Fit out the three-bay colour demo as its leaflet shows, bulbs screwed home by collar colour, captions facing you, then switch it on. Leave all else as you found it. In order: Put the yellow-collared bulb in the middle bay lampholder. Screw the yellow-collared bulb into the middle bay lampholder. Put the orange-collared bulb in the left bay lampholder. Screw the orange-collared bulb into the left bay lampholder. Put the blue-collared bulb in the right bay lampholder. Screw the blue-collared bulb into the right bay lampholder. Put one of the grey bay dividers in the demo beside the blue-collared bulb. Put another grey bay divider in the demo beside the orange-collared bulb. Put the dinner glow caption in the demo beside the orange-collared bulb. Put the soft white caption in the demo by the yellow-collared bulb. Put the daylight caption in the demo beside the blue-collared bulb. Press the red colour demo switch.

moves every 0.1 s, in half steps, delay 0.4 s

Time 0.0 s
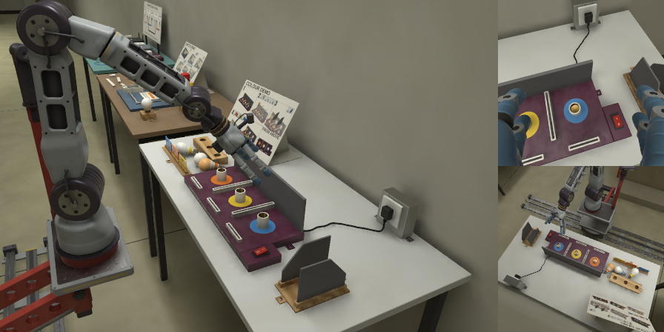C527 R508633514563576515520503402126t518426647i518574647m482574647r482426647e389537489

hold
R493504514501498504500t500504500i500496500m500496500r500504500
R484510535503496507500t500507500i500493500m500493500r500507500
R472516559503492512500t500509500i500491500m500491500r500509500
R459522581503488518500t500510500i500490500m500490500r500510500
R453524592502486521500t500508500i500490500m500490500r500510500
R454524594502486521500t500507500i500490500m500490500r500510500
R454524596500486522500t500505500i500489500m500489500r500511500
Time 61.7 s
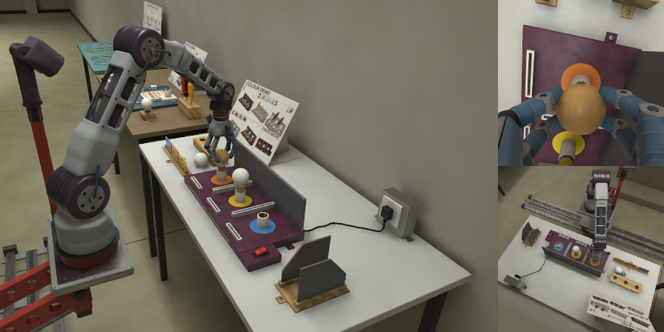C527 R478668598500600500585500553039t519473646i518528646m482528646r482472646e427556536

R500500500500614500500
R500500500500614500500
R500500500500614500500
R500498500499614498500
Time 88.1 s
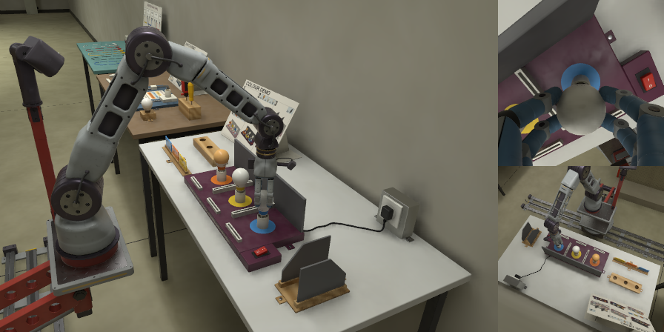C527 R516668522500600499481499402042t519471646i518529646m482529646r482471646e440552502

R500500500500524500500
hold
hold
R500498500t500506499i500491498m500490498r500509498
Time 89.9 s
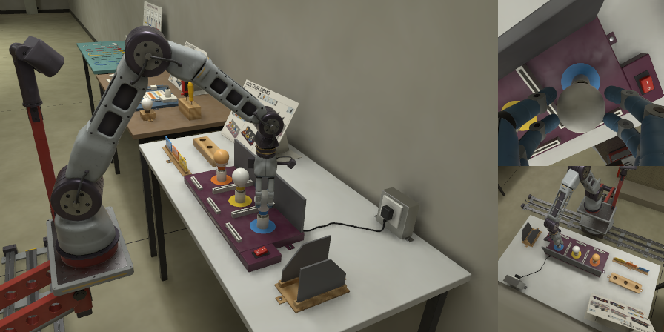C527 R516667522500600499506499400056t519464646i518536646m482536646r482464646e440552502

R500500500500386500500
R502500499500386500500
R500500500500386500500
R500500500500386500500
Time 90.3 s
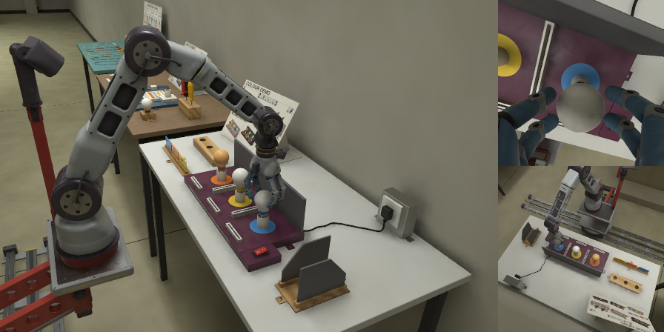C527 R516667523500600500580499439057t519463646i518536646m482537646r482463646e440552502

R500500500500386500500
R500500500500386500500
R500500500500386500500
R500500500498386501500
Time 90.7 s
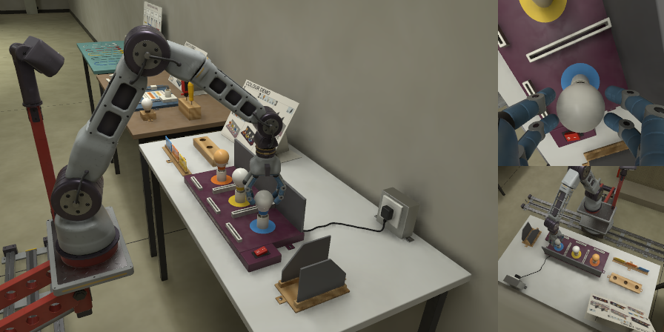C527 R516667523501600500598499520058t518463646i518536646m482537646r482463646e439552502

R500500500498386501500
R500500500500386500500
R500500500500386500500
R500500500500386500500
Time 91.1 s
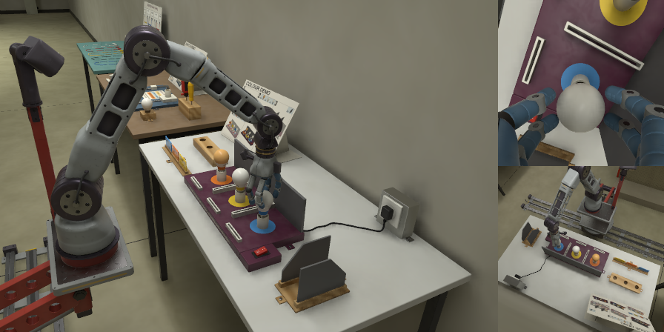C527 R516667523501600501550499587058t518463646i518536646m482537646r482463646e439552502

R500500500498394501500
R499500498500434500500
R500500500500476500500
R500500500500496500500
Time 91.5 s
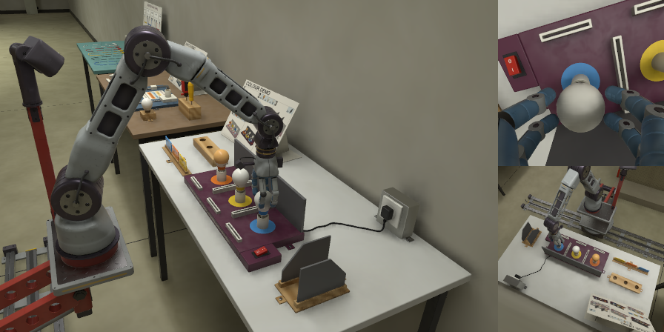C527 R516667523500600501468499595058t518463646i518536646m482537646r482463646e440552502

hold
Rt500502500i500498500m500498500r500502500
R500502500t500505500i500495500m500495500r500505500
Rt500508500r500508500
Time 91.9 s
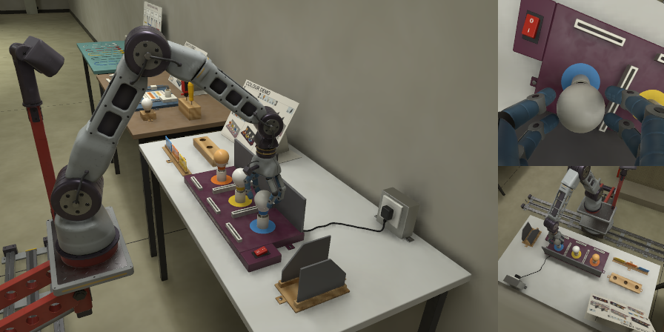C527 R516667522500600500426500567058t518463646i518536646m482537646r482463646e440552502

R500504500t500505500i500495500m500495500r500505500
R500504500500508500500t500505500i500495500m500495500r500505500
R500502500500546500500t500499500i500495500m500495500r500499500
R500502500500590500500t500503499i500496499m500496499r500504499
R500502500500610500500t500510498i500487497m500487497r500514497
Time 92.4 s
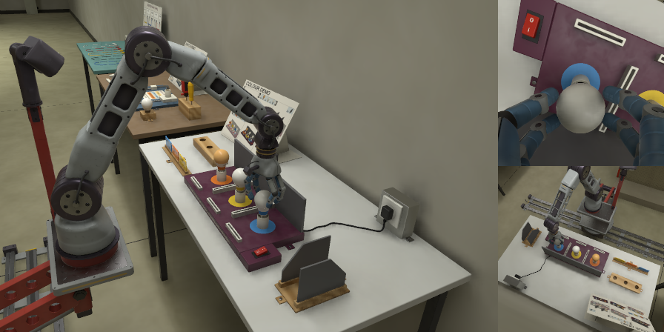C527 R516668523500600500426500567049t518468647i518533647m482533647r482468646e440552502

R500500500500614500500t500517495i500478493m500478493r500524493
R500500500500614500500t500518495i500476492m500476492r500525492
R500500500500614500500
R500500500500614500500
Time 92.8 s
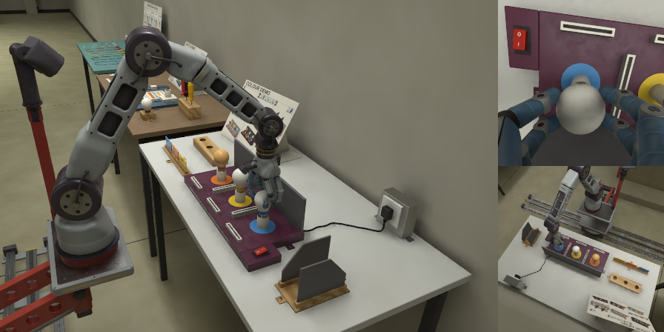C527 R516668523500600500452500588044t518469646i518530647m482530647r482469646e440552502

R500500500502614499500t500516495
R500500500502614499500
R500500500500614500500
R500500500500614500500
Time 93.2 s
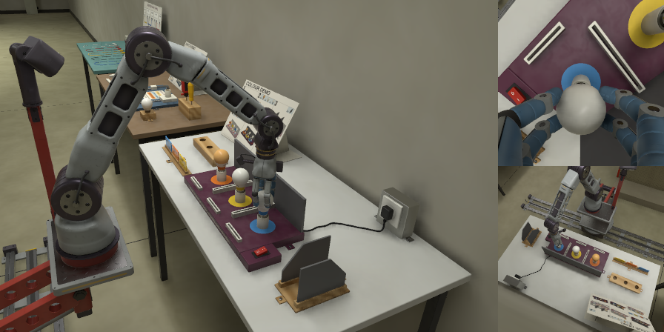C527 R516668522500600500534500594040t518472646i518528646m482528646r482472646e440552502

R500500500500614500500
R500500500500616500500
R500500500500616500500
R500500500499614498500
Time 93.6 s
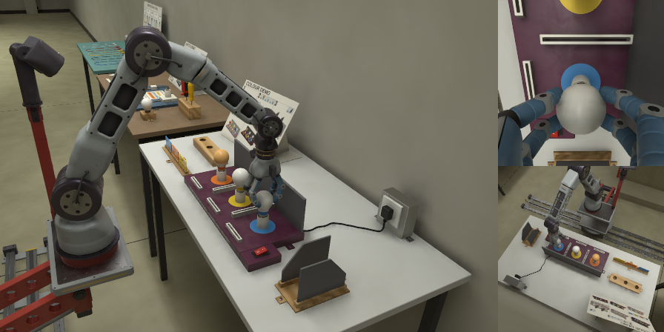C527 R516668522500600500593500537040t519472646i518528646m482528646r482472646e440552502

R500500500499614498500
R500500500500614500500
R500500500500614500500
R500500500500614500500
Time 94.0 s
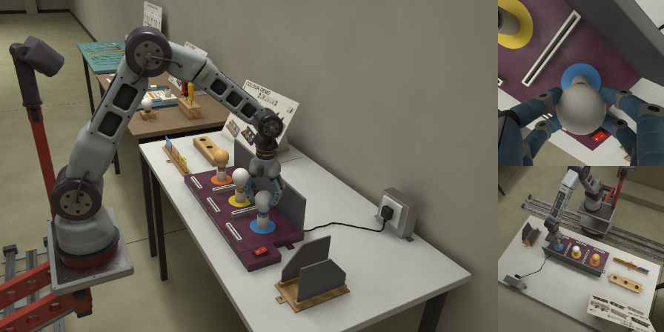C527 R516668522500600500589500454040t519472646i518528646m482528646r482472646e440552502

R500500500500614500500
R500500500500614500500
R500500500500614500500
R500500500500614500500
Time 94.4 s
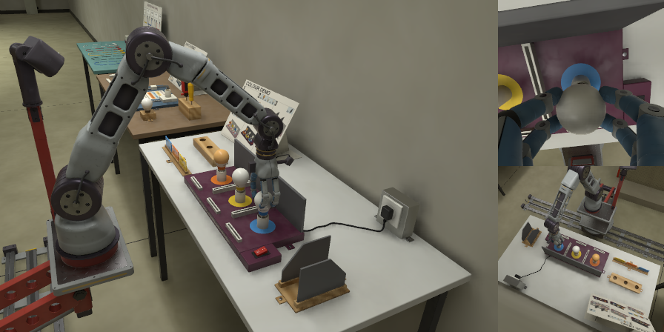C527 R516669523500600500524500403040t519472646i518528646m482528646r482472646e440552502

R500500500500608500500
R500500500500570500500
R500500500498530501500
Rm501479494r501521494
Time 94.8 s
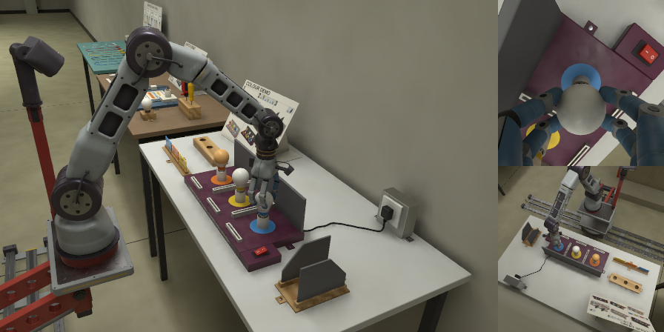C527 R516669522500600500443500418040t519472646i518528646m482528646r482472646e441552502

hold
Rt500513496i500482495m500484495r500517495
Rt500504499i500494499m500494499r500506499
R499500498t500499500i500501500m500499500r500501500
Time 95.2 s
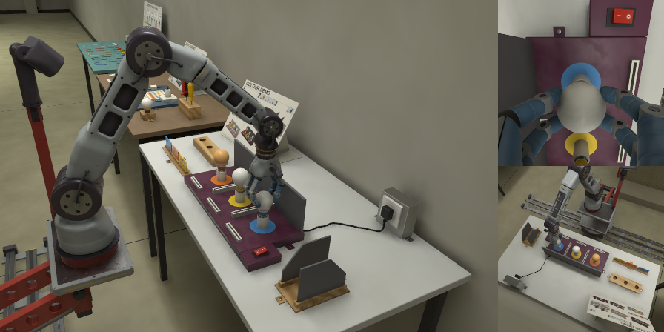C527 R516668523500600500411499455041t519472646i518529646m482527646r482473646e441552503

R499498498m500501500r500499500
R499496498500502500500t500499500i500501500
hold
R500494500t500498500i500503500m500502500r500499500
R500484500t500493500i500506500m500508500r500493500
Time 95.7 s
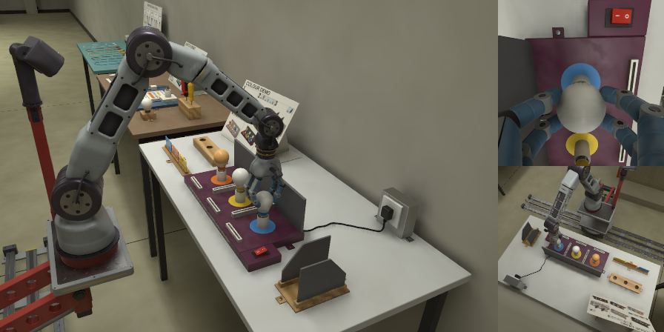C527 R516668523499600500410499456043t519471646i518530646m482528646r482472646e441552502

R501470497t500492500i500506500m500509500r500491500
R501452493498494494500t500495500i500505500m500506500r500493500
R503442486493486488500r500497500
R508456467484472476500
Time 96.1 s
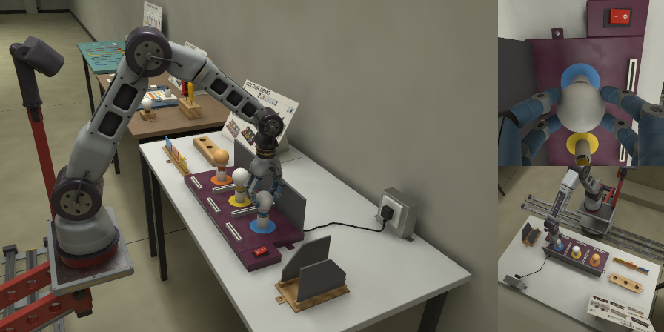C527 R516668522499600500410499456046t519469646i518531646m482530646r482470646e440552502

R513486447478458466500
R515504436474450463500
R516510431474446463500
R517512429475442465500
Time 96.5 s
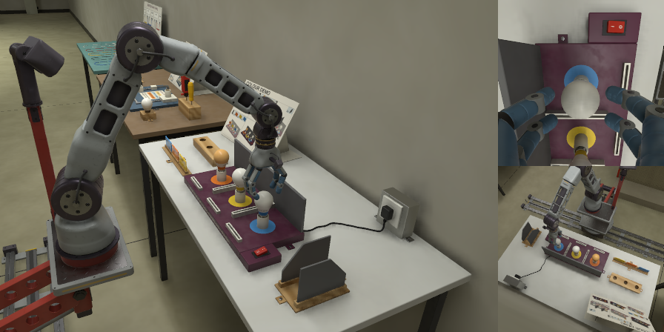C527 R516658521504600497412502452059t519462646i518537646m482537646r482462646e434549501

R518512426478442466500
R519514428482446471500
R516512431484450476500
R518512426487448477500
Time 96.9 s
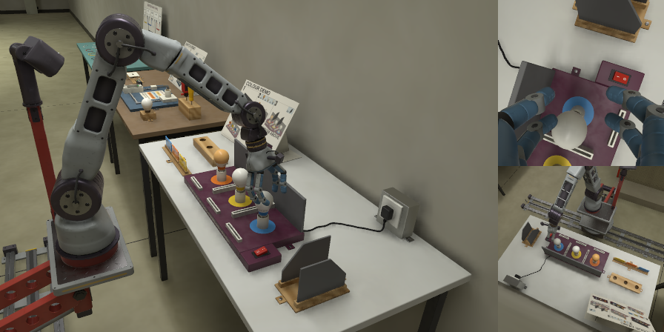C527 R521657508532594487436512424060t519462646i518538646m482538646r482462646e425544497

R522512416488442475500
R527514405490438474500
R525514402494436474500
R522512409497440475500
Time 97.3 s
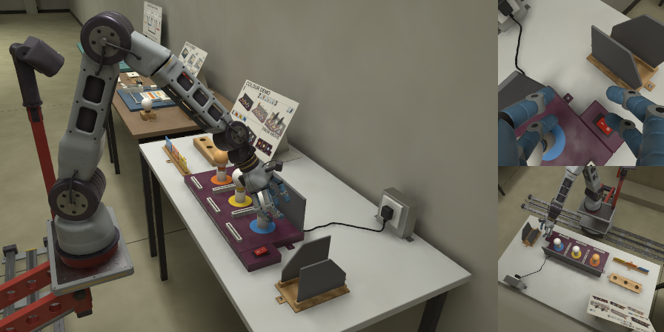C527 R525659493556583493474509404060t519462646i518538646m482538646r482462646e421543491

R518510431499452481500
R512508454499468487500
R506504478500484494500
hold
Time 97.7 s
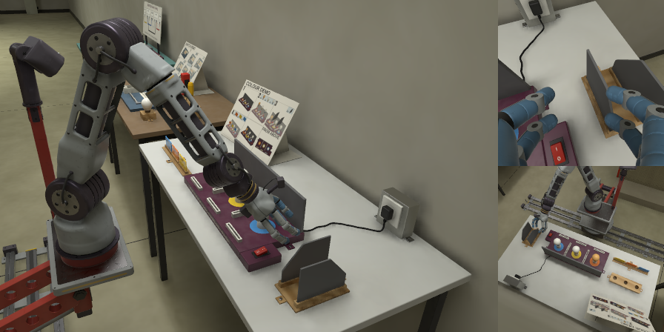C527 R531662474568571516520504402060t519462646i518538646m482538646r482462646e428546479

hold
hold
R509510507t500503500i500497500m500497500r500503500
R522520513t500507500i500494500m500494500r500507500
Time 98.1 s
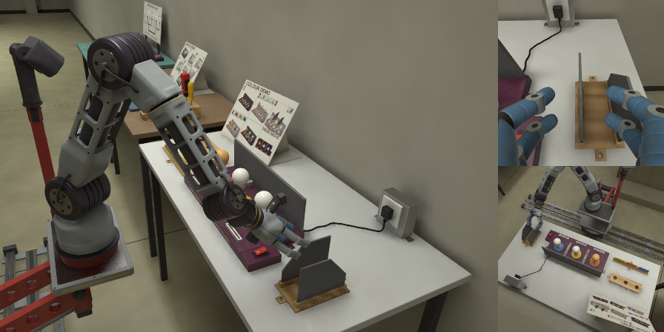C527 R533664464569564534544500410060t519462646i518538646m482538646r482462646e434550468

R533528517502502499500t500509500i500490500m500491500r500510500
R536532520t500510500i500489500m500489500r500511500
R536534520t500511500i500489500m500489500r500511500
R533530517t500511500i500489500m500489500r500511500
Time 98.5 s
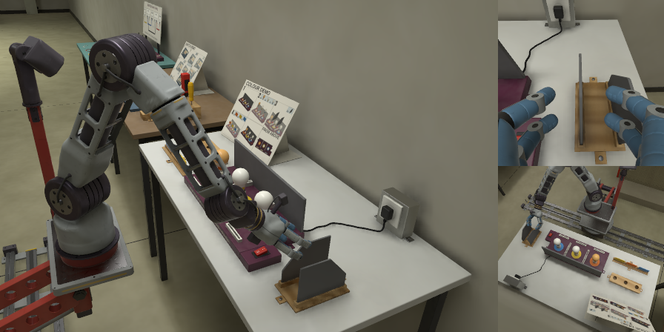C527 R535665465569564534544500410057t519464646i518537646m482536646r482463646e435551468

R527524513t500502499i500496499m500496499r500504499
R519518510t500508498i500488497m500488497r500512497
R510510504t500502501i500499501m500499501r500501501
Rt500500501i500500501m500499500r500501500
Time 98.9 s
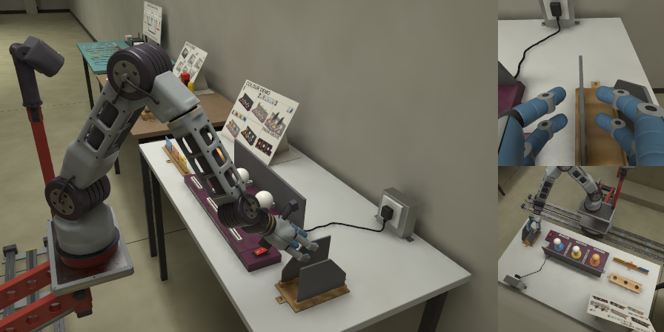C527 R542672469569564534544500410031t519477646i518524646m482524646r482476646e444556468

R500500500501500502500t500506498i500490497m500490497r500510497
Rt500500501i500500501m500500501r500500501
Rt500499501i500502501
Rt500498501i500503502m500504502r500497502
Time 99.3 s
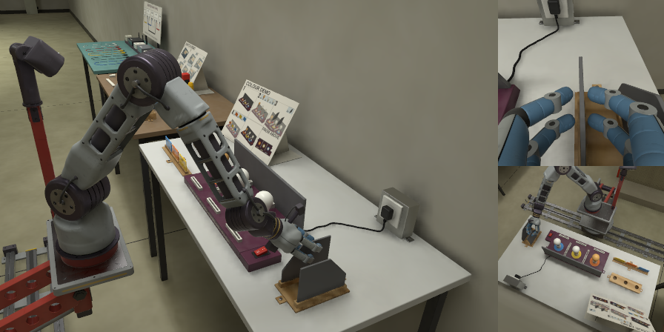C527 R546675471569564534544500410018t519483646i518517646m482517646r482483646e448559468

Rt500504500i500497501m500497501r500503501
Rt500505500m500495500r500505500
Rt500505500i500495500m500495500r500505500
Rt500505500i500494500m500494500r500506500
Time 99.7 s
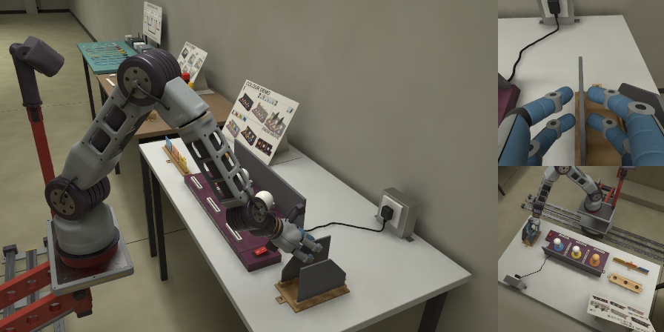C527 R546675471569564534544501410016t519483647i518516646m482516646r482484646e448559468

Rt500505500i500494500m500495500r500505500
Rt500505500i500494500m500495500r500506500
Rt500504498i500493497m500493497r500507497
Rt500512494i500481490m500481490r500519490
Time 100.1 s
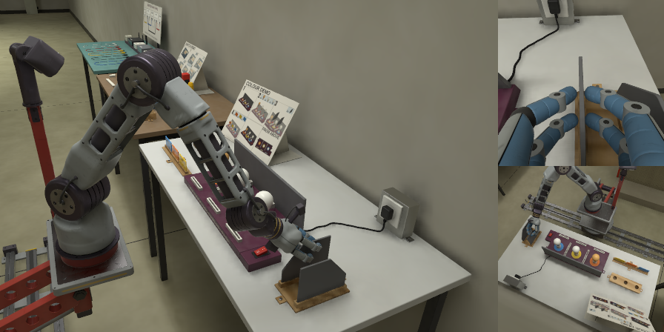C527 R546675471569564534544501410007t519489647i518511647m482511647r482489647e448559468

Rt499520488i500471481m500471481r500529481
R500498500t500521487i500469480m500469480r500531480
R500484500m500470481
R500466500t500520488i500470481
R499444503
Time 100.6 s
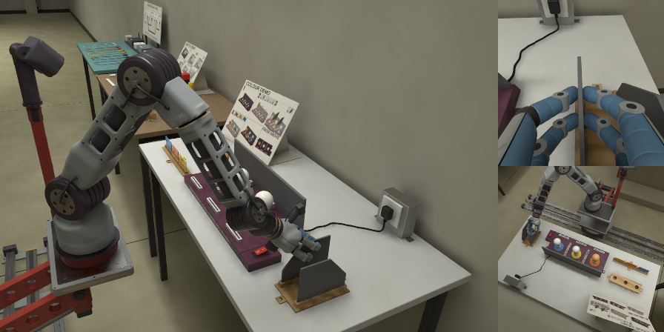C527 R545675471569564534544501410000t519492647i518508647m482508647r482492647e448559468

R493432509499502498500
R478426526500504496500
R463428543501506491500
R453430555500506489500
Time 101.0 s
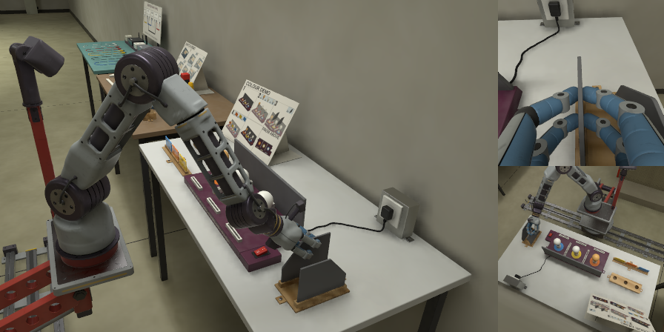C527 R546671471569564534544501410000t519493646i518507646m482508646r482493646e446557468

R447434562500506489500
R444436565501506487500
R444436565501506487500
R444438565501504487500
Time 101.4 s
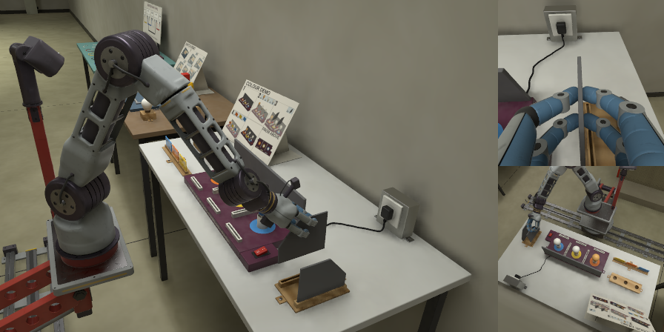C527 R541656476572562532541499409000t519493646i518507646m482508646r482493646e434549475

R445436567501502487500
R446440569501500487500
R446446571502500488500
R449456576504498490500
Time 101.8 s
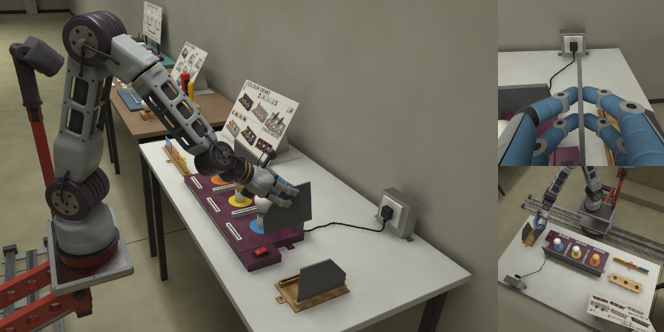C527 R530642490579555528536496407000t519493646i518507646m482508646r482493646e414541484

R450466585505496491500
R459488592504492499500
R469510594504492505500
R485542588503492512500
